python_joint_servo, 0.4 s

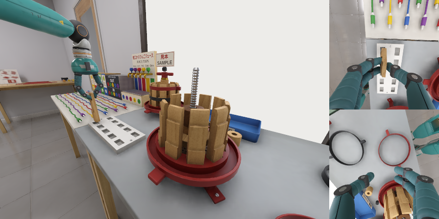R joints 99 63 -72 117 103 -90 -70, 386 -143 214, 0 0 -100, -82 57 0, 44, tips 0 -31 145, 12 30 146, -12 30 147. L joints 81 88 -78 73 -77 83 -13, 468 542 150, -1 0 -100, 96 -27 -1, 4, tips 0 10 145, 12 -11 147, -12 -12 146. Torso joints 479. Base. Head 27 20. Camera 191 42 255, 84 43 -34, 45 -89 0
right.servo_j([1.731, 1.103, -1.257, 2.049, 1.800, -1.567, -1.214])
right.gripper.move(0.044)
right.move_thumb(0.000, -0.031, 0.145)
right.move_index(0.012, 0.030, 0.146)
right.move_middle(-0.012, 0.030, 0.147)
left.servo_j([1.410, 1.537, -1.369, 1.273, -1.341, 1.442, -0.231])
left.gripper.move(0.004)
left.move_thumb(0.000, 0.010, 0.145)
left.move_index(0.012, -0.011, 0.147)
left.move_middle(-0.012, -0.012, 0.146)
torso.move(0.479)
base.move(0.000, 0.000, 0.000)
head.move(0.470, 0.346)

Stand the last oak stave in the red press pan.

right.servo_j([1.730, 1.103, -1.257, 2.048, 1.800, -1.566, -1.215])
right.gripper.move(0.045)
right.move_thumb(0.000, -0.032, 0.145)
right.move_index(0.012, 0.031, 0.146)
right.move_middle(-0.012, 0.031, 0.147)
left.servo_j([1.486, 1.529, -1.315, 1.517, -1.374, 1.520, -0.236])
left.gripper.move(0.000)
left.move_thumb(0.000, -0.020, 0.125)
left.move_index(0.012, 0.015, 0.132)
left.move_middle(-0.012, 0.013, 0.134)
